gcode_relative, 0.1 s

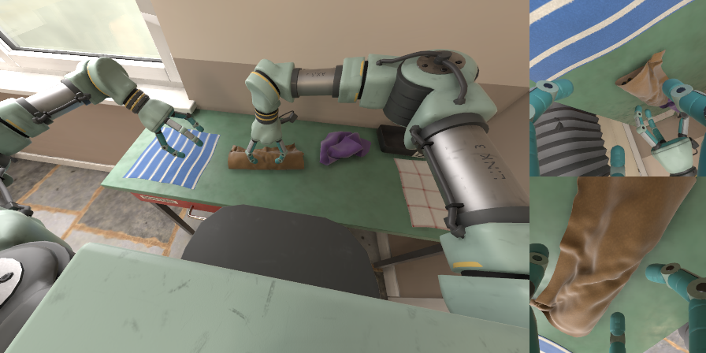R 477 75 800, 0 0 -100, -98 -17 0, 95, tips 0 -84 146, 36 21 147, -36 21 147. L 450 305 848, 1 -64 -76, 100 1 0, 103, tips 0 60 147, 51 -30 147, -51 -30 147. Base. Head 10 56. Camera 96 15 1247, 55 9 -83, 17 -99 0

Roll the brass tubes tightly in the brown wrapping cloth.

T1 G91 G1 X-1.5 Y-0.3 Z-0.7 A0.0 B0.0 C0.0 S94.5
T2 G91 G1 X0.0 Y0.0 Z0.0 A0.0 B0.0 C0.0 S103.1
